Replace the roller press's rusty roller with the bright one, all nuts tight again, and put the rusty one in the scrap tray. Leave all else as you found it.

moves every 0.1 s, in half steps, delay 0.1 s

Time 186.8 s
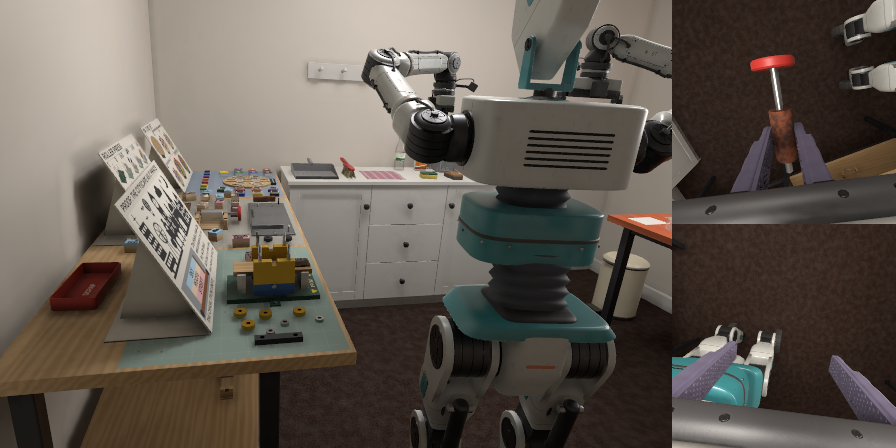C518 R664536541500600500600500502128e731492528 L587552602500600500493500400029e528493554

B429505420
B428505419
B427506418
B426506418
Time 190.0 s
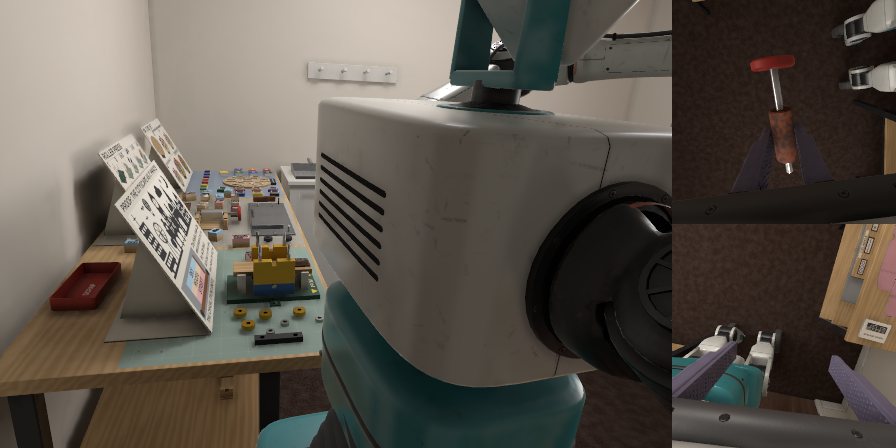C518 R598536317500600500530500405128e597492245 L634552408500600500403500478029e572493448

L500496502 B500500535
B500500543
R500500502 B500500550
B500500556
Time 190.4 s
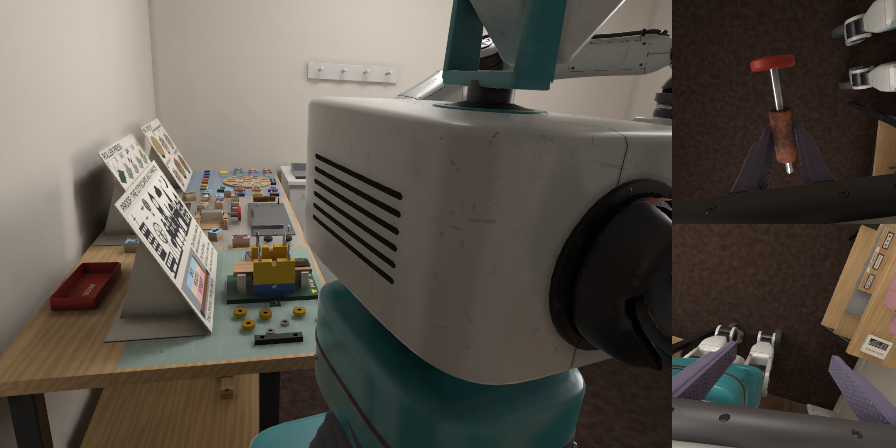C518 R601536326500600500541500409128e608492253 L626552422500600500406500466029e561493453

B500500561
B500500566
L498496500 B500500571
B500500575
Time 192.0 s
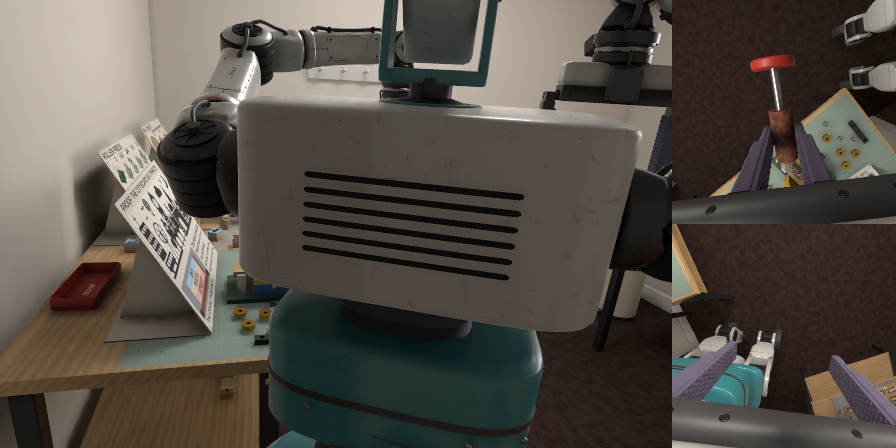C518 R586536401500600500597500478128e648492365 L525552478500600500470500405029e458493444

B500500550
B500500543
B500500536
R500500498 B500500528
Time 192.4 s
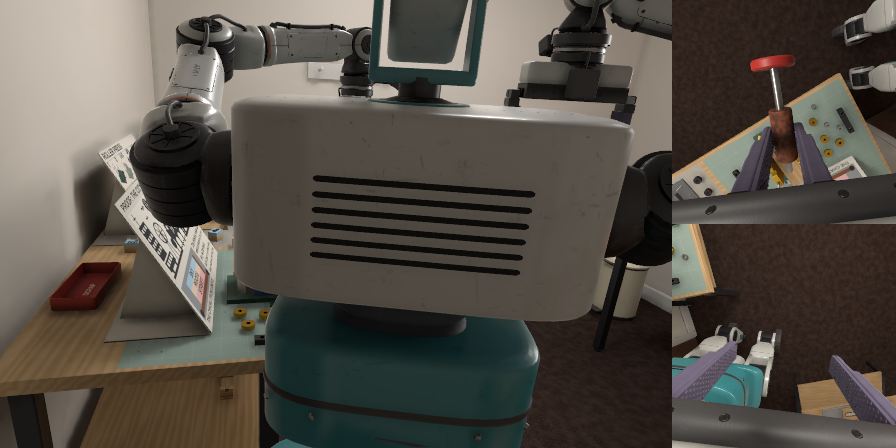C518 R579536409500600500599500490128e645492379 L509552478500600500482500402029e449493437

B500500520
L502498498 B500500512
R502500498 L504498499
hold
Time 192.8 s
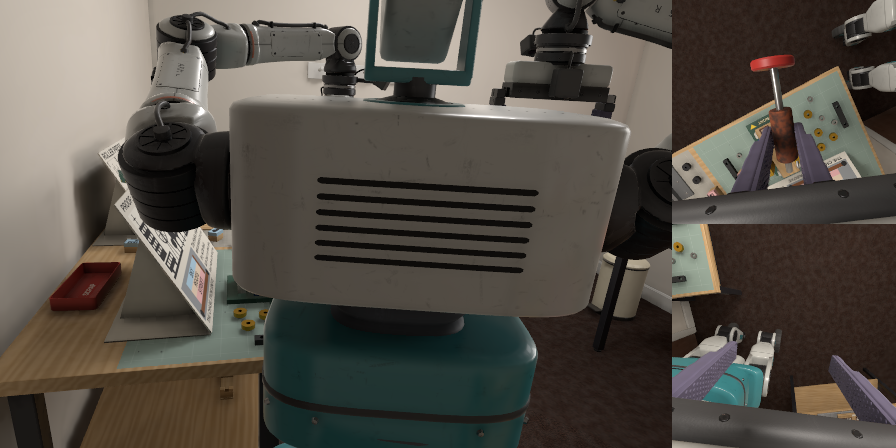C518 R576536412500600500600500495128e643492387 L502552477500600500487500401029e443493432

L502496500500500500500
hold
hold
hold
L496496499500498500500
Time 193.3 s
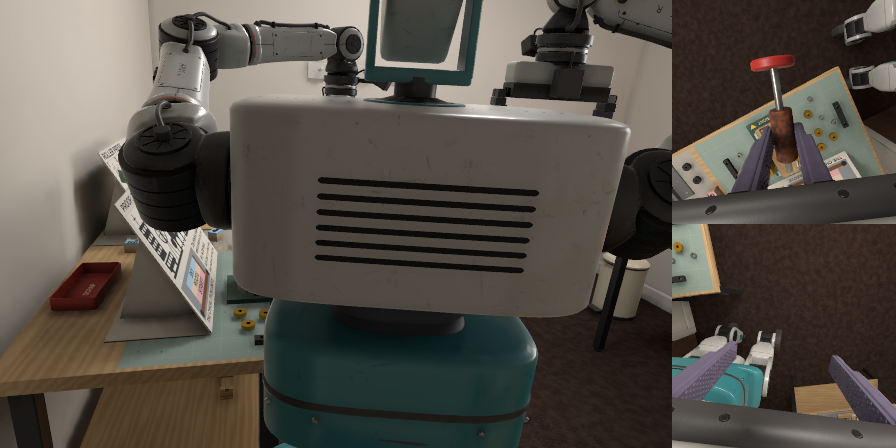C518 R576536411500600500600500495128e643492387 L503552477500600500487500401029e443493432

L474494498500486500500
L446492495500472498500
L414488492500456498500
L390484488498446498500e417492462
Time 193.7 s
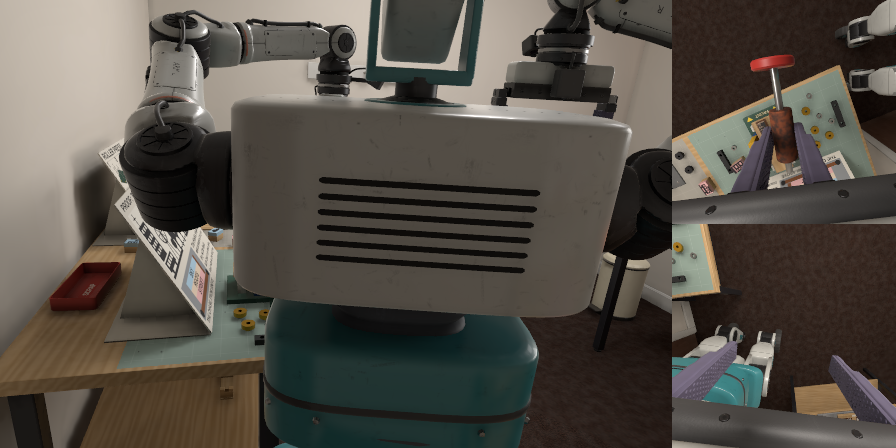C518 R576536411500600500600500495128e643492387 L494551477500600500502500400029e434493429

L383484487498440500500e416492454
L382484489500438500500e421498453
L380484489500440500500e427502452
L378484488498440500500e433506451
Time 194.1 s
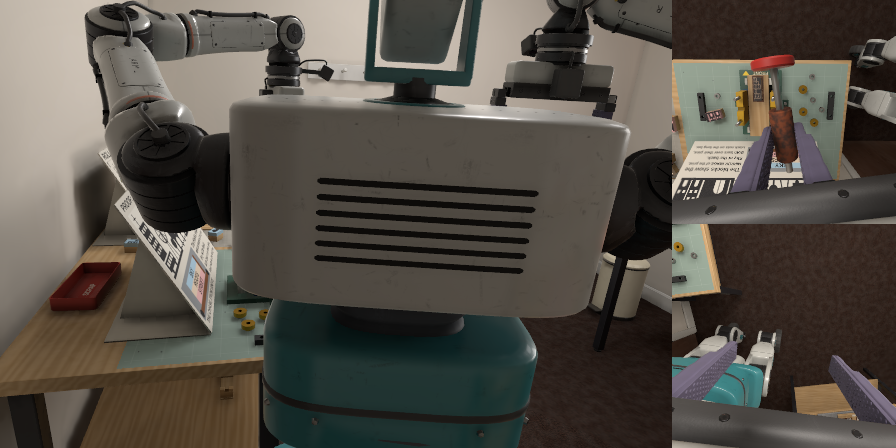C518 R576536411500600500600500495128e643492387 L472549475500600500542500409029e420492421

L380484489500438500500e439510452
L382484489500438500500e445510451
L382486491500440500500e453512454
L380486493500440500500e460514459
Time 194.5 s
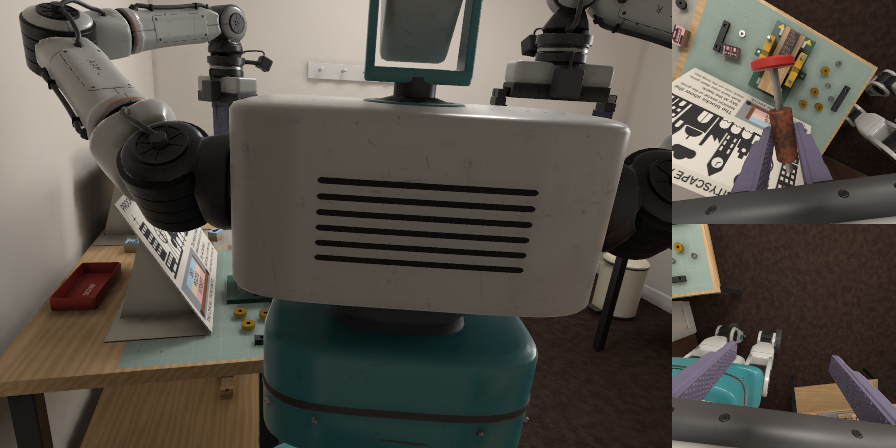C518 R576536411500600500600500495128e643492387 L442546472501600500582499443029e403495407

L379488494500438502500e466514462
L379488498500438502500e473514469
L380490501500442500500e480512476
L380492503502448500500e486510484
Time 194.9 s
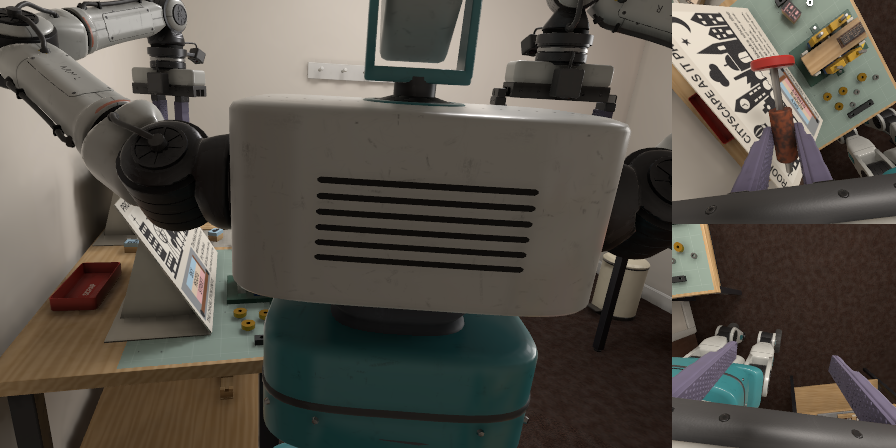C518 R576536411500600500600500495128e643492387 L415544471501600499599499487029e397498400

L379496507502460502500e495506493
L381498509502472502500e501504504
L383506509502486502500e506504513
L389518508502496502500e511508522
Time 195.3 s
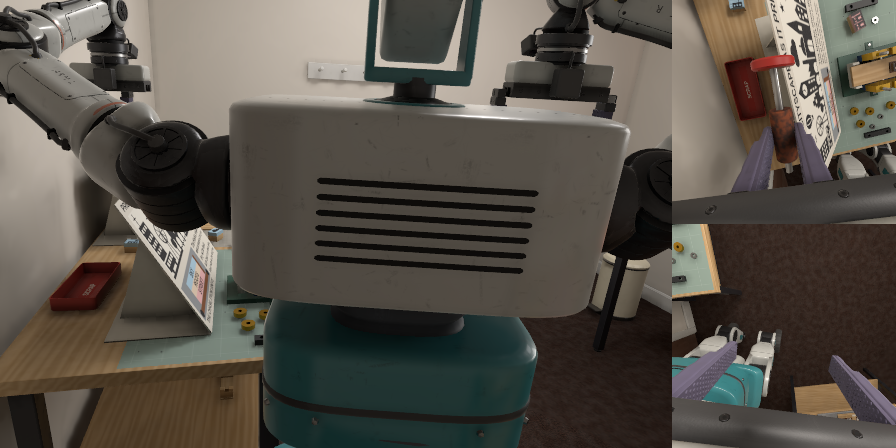C518 R576536411500600500600500495128e643492387 L388544471502600500599499515029e397500401

L411546510e507520521
L440572510e496530512
L468586511e488534498
L487588508e483534491
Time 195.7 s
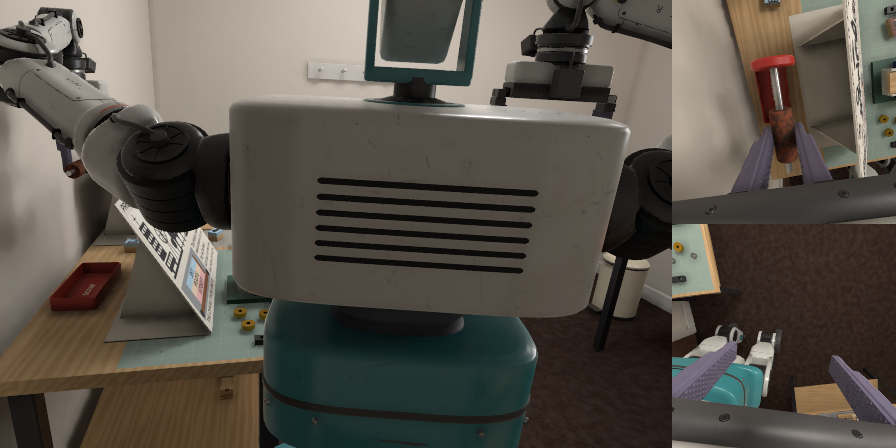C518 R576536411500600500600500495128e643492387 L371557473501600500599499516029e397505404

L497586506e484532489
L499582504
L500578502
L502574502
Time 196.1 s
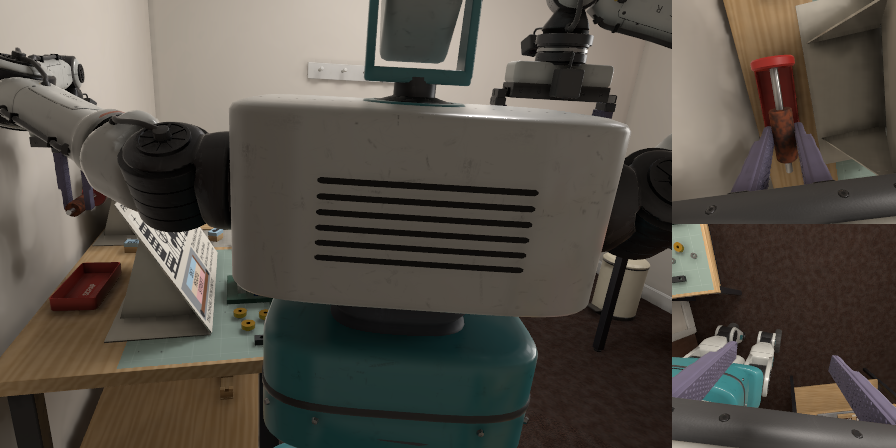C518 R576536411500600500600500495128e643492387 L370574474500600500599500515029e394511403

L502572502
L500570500
L500562500
L500548500
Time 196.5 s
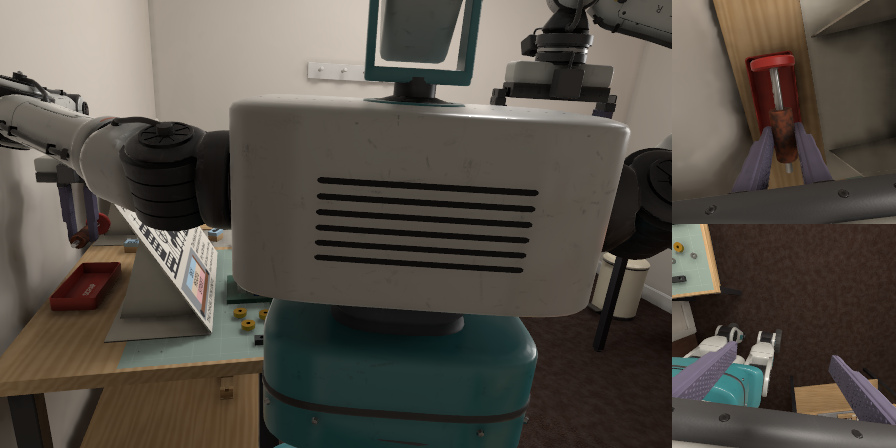C518 R576536411500600500600500495128e643492387 L370593474501600500599499515029e393519403

L500524500e500504502
L500504500e500496500
hold
hold
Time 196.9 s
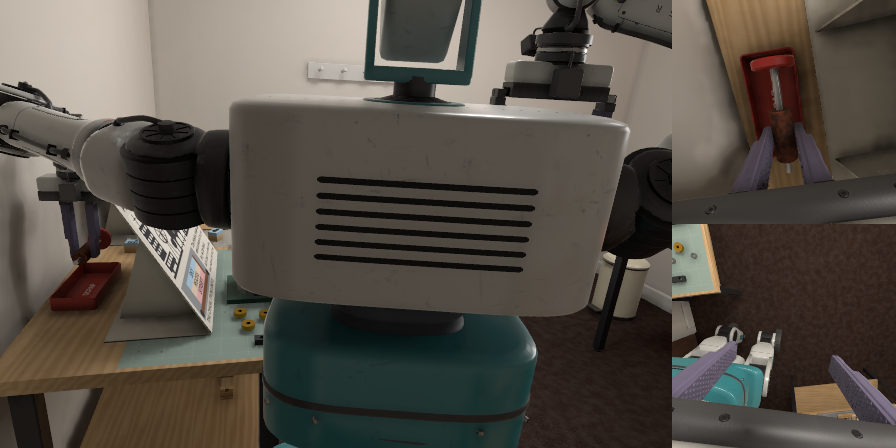C518 R576536411500600500600500495128e643492387 L370598474501600500599499515029e393519403

hold
hold
L502496500502500502500
hold
hold
